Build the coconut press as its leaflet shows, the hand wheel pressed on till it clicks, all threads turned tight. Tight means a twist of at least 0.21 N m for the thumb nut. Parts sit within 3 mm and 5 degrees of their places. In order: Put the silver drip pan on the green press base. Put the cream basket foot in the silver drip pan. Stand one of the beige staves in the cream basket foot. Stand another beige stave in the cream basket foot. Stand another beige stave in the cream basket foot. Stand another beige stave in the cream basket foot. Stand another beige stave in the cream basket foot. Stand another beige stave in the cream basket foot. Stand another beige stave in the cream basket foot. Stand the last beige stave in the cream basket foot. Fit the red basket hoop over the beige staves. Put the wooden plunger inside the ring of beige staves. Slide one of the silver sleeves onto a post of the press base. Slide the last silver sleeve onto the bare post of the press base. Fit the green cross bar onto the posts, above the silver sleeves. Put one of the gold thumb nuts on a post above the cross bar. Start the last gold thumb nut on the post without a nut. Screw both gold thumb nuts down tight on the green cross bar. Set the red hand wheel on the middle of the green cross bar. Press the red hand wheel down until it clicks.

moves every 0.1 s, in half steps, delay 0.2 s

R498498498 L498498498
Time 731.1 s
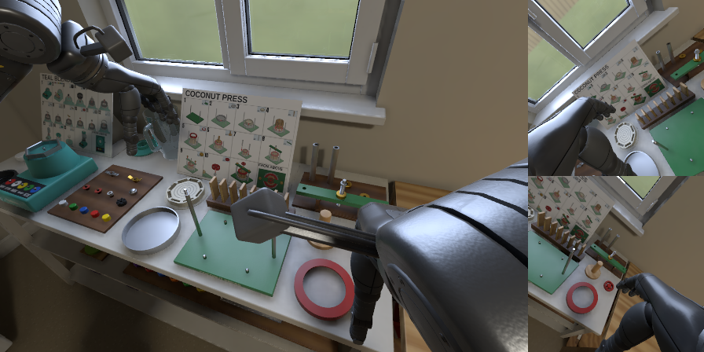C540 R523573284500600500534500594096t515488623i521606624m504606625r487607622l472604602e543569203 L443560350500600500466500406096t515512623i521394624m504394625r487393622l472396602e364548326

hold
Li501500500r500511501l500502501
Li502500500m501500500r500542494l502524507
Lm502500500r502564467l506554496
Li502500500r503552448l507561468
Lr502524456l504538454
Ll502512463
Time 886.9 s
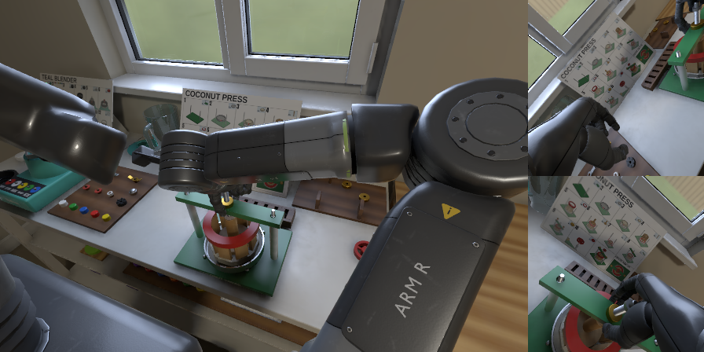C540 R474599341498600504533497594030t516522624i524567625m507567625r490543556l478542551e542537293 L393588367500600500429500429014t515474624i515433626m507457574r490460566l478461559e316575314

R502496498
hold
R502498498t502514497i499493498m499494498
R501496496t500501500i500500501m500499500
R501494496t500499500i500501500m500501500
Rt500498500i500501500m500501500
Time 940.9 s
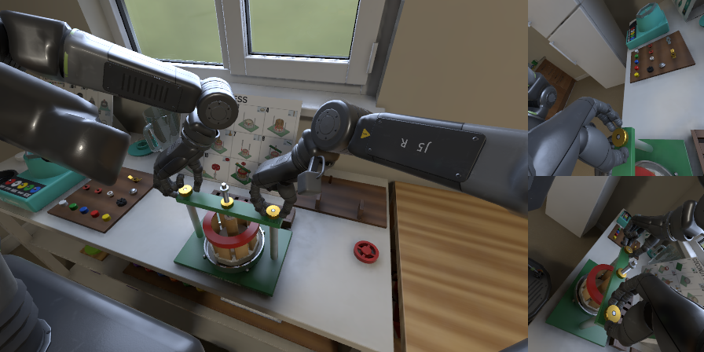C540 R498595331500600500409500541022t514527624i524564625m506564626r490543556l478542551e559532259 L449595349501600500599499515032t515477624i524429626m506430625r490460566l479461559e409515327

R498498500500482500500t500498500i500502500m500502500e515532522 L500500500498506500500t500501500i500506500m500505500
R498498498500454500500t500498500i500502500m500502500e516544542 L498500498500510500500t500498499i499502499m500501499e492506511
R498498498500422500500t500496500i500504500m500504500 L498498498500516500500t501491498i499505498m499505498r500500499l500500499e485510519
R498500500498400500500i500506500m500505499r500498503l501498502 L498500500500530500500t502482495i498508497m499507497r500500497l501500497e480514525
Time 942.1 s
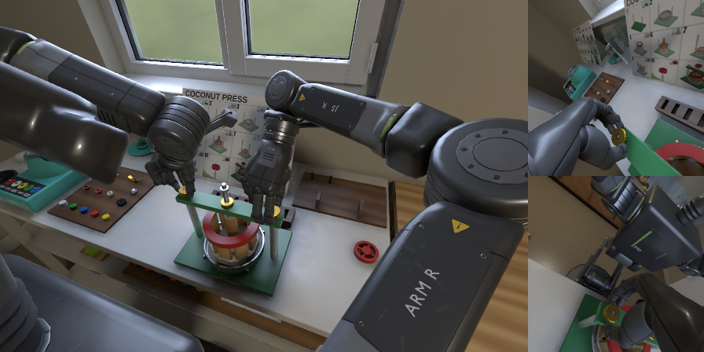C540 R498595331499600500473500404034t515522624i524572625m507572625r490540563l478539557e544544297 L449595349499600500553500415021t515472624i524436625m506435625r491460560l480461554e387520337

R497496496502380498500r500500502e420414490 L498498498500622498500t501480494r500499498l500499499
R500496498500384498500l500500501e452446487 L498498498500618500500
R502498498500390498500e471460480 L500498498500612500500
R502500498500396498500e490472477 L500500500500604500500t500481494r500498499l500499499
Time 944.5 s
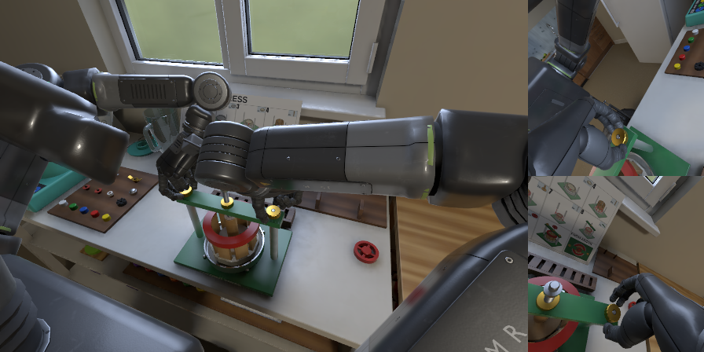C540 R498595331501600500561500579034t515522624i524572625m507572625r490541566l479539560e552534278 L449596349500600500578500563021t514472624i524436626m505435625r489457556l478458551e396543353

Lt500484496i499509497m501507498
hold
R500498498 Lm501507497
L501498496
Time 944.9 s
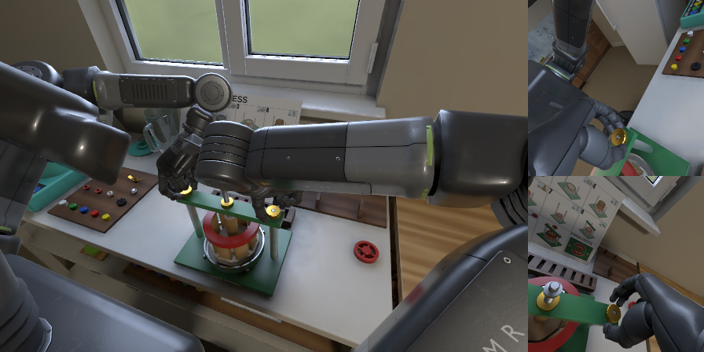C540 R498595331501600500561500579034t515522624i524572625m507572625r490541566l479539560e552533277 L449596349500600500578500562022t514472624i524436625m506435625r489457556l478458551e396543353

hold
hold
R500498498t500504500i500496500m500497500 L499498496500498500500t501488497i498507498m499506498
R502498498500502502500t500505500i500495500m500495500 L499498496500494500500t500497499i499502499m500502499
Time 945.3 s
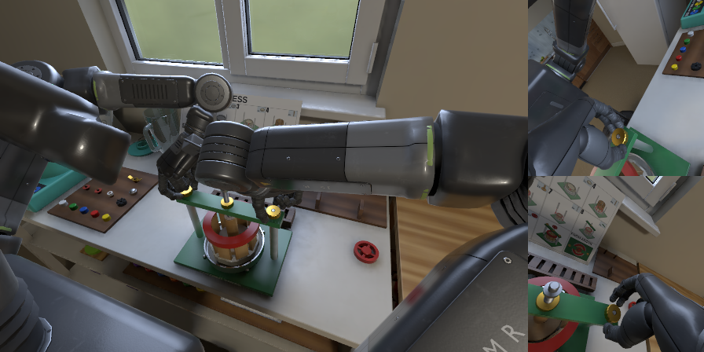C540 R498595331501600500561500579034t515522624i524572625m507572625r490541566l479539560e552533277 L449596349500600500578500563022t513472624i524436625m507435625r489457556l478458551e396542353

R502498498500504502500t500505500i500494500 L500498498500488500500t500501500i500499500m500499500
R500498498500508500500t500505500i500494500m500495500 L500498498500476500500t500501500i500498500m500498500
R500498498500514500500t500499500i500494500m500495500 L500498498500440500500t500502500i500498500m500498500e476496500
R500498498500524500500t500502500i499498500m500499500 L500500498500406500500t500502500i500498500m500498500
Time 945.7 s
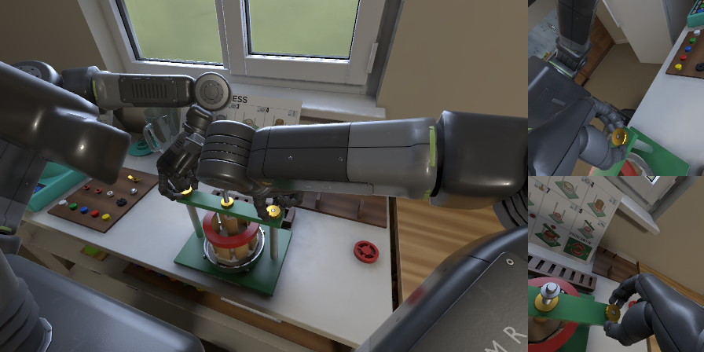C540 R498595331500600500565500576025t515526625i524566626m507567626r490541566l479539560e552533278 L449596349499600500568500573026t513474624i524433626m507433625r489457556l478458551e395543353

R498498498500544500500t501510497i499496498m499497498r500500499l500500499 L498498498500390500500t501504500i500495500m500496500r500501502l500501501e431494496
R496498499500562500500t502519495i498493497m499495497r500500497l501500497 L496498499500388498500r500502503l501502503e415512501
R498498498500584500500t503522493i498491497m499492497 L496496499502386498500t501502500i499497500r500501503l501502506e400542507
R500498500498602498500t503520494i498490497r500500497e426474546 L498498498500384498500r500501506l500500504e392562506
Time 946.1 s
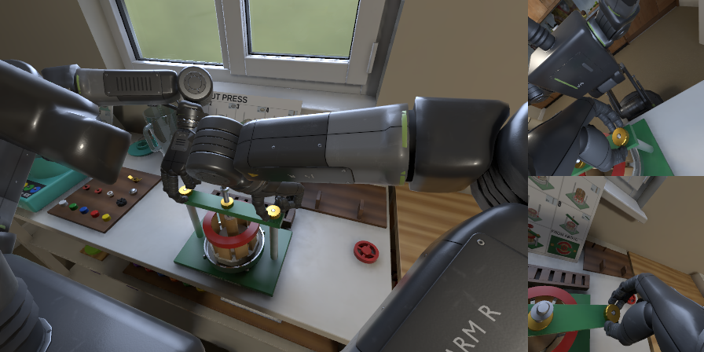C540 R498595331499600500584501555022t514528624i524565625m506566625r490541565l479539558e545530282 L449596349499600500507500600033t514477624i524429626m507429625r490458558l478459553e382542353

R500498500498610498500i498489497m500492497r500500497l501500497e418464535 L498498500500384498500t501500500l500500502
R500498498500610500500e431474529 L500496498502386500500i500501500r500501505l500500502
R501496496502612500500t504519494r500500497 L499496496502384500500
R502498498500610500500m500491497r500500497l500500498 L501498496502386498500
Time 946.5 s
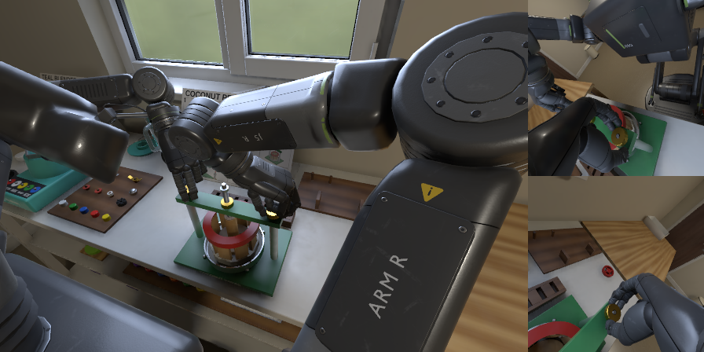C540 R498596331500600500596500471021t514529624i524565626m506566625r490540561l479539555e530524290 L449596349498600500423499564034t515478624i524429626m507429625r490460564l478460557e361548350

R500498498498602500500 L502498498502396498500r500500501l501500501
R502498498500594500500 L501496496502404498500
R502498498500584500500r500501498l500501499 L501496496502412498500e489430443
R501498496500578500500 L499496496502418500500l500501501
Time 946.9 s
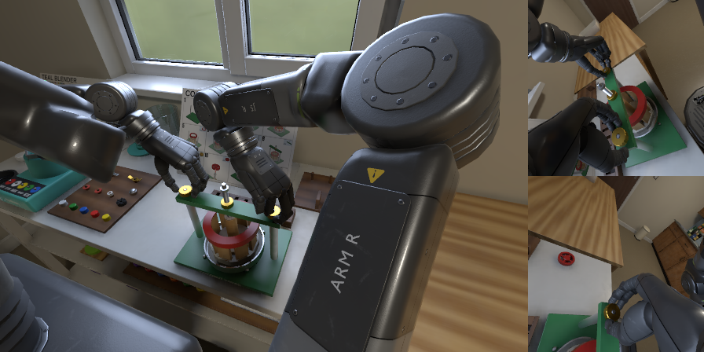C540 R498596332500600500559500419021t515529624i524565626m506565625r490540558l479539553e527526295 L449596349499600500400499504034t515478624i524429626m507429625r490460566l478460559e349540339

R501498496502574502500 L499496496500422500500
R502498498502574502500i498488496m500492497r499501499l500501499 L501498496500422500500e533442463
R500498498500574500500 L501498496502422500500e537466488
R500498498500576500500e534510485 L502498498502422500500l501500500e544480508
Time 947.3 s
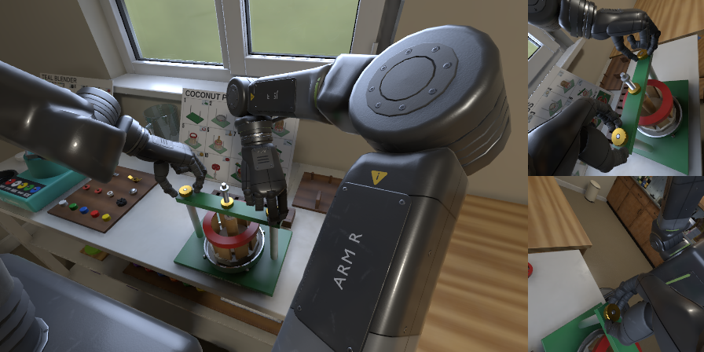C540 R498596332500600500500500400021t515528624i524565625m506565625r490541557l479541552e530528294 L449596349500600500419499442034t515478624i524429626m507429625r490460566l478461559e352525328

R500498498500584500500i498489497r500502499l500501499e559522475 L500496500500412500500e560484521
R500498498500596502500e584542465 L502498498500398500500e582492536
R500496498500580502500e572540467 L502498498500388500500e602502549
R499496496500540500500 L502498498500386500500e612518556
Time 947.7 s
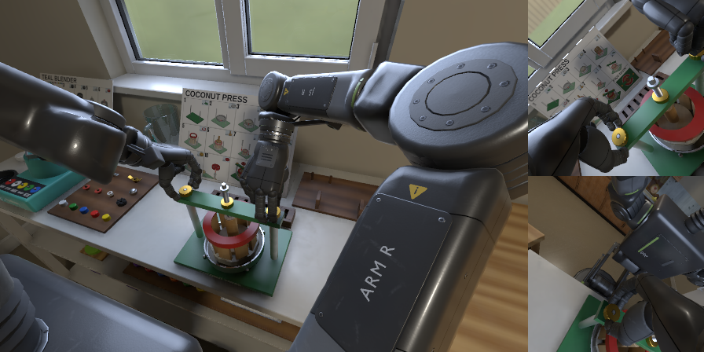C540 R498596332500600500441500420021t515528624i524565625m506565625r490543556l478542551e542532289 L449596349500600500473500404034t515478624i524429626m507429625r490460566l479461559e364521332

L500498498500384500500e613514542
R498498498500500500500t503516495i498491497m500494497 L497500496500384502500
Rt503519495i498490497m500493498 L497500496500414502500
Rt503520494m500493497 L499498496498458502500
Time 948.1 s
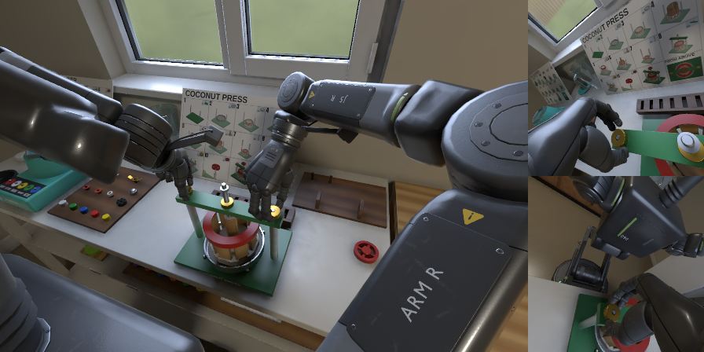C540 R498596332500600499433500426021t515528624i524565625m506565625r490543556l478542551e546534286 L449596349500600500543500410034t515478624i524429626m507429625r490460566l479461559e386523339

hold
Ri498489497
hold
hold
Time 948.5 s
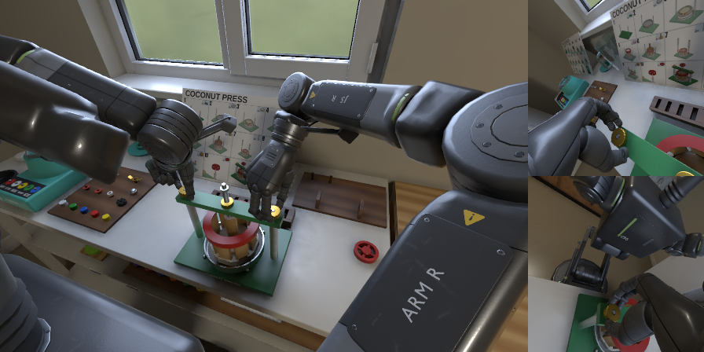C540 R498596332500600500433499425022t515528624i524565626m507565625r490543556l478542551e546534286 L449595349499600500559500419034t515478624i524429626m507429625r490460566l479461559e391522339

R498496498500522500500t503524492i498487495m499491496
R498496498500544500500t505533486i497482493m499486494e526506474
R497496496500554500500t505535485i497481493m499485494e537514466
R498496498500556500500t505536485i497481493m500485494
R498496498500556500500e534512460
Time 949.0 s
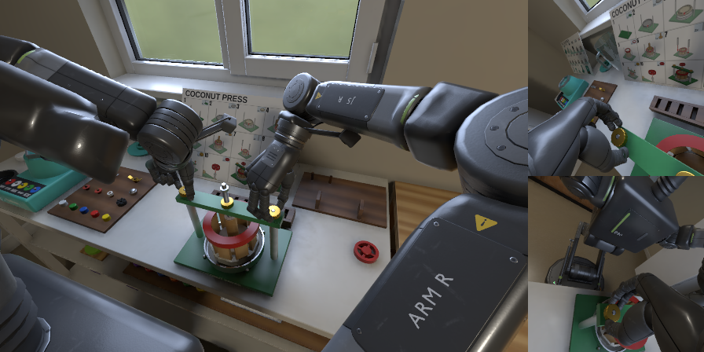C540 R498596331500600500417500444020t514529624i523564625m506564624r490543556l478542551e551535282 L449596349499600500559500419034t515478624i524429626m507429625r490460566l479461559e391522339

R498496498502554500500
R498498498502554500500e533516461
R498496498500554500500t505532487i497482494m499486494e530516459
R498496498500554500500t505526491i498486496m499489496e529518461
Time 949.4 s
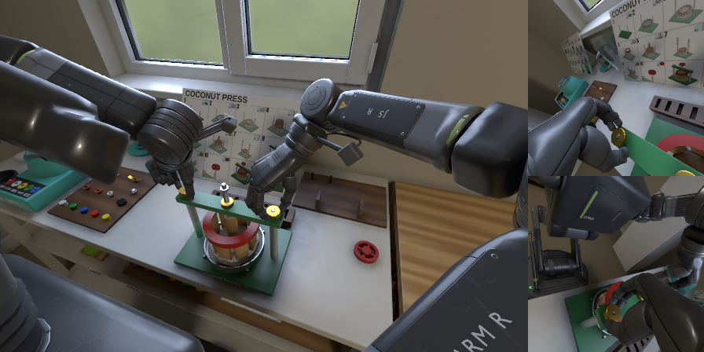C540 R498596331500600500403500476020t514529624i524564625m507565625r490543556l478542551e558537273 L449595349499600500559500419034t515478624i524429626m507429625r490460566l479461559e391522339

R498496498500554500500e525516462
R498496498500554500500i498486495e522512460
R498498498500554500500e517506463
R498498498500554500500t505527490i497485495m500488495e511500464
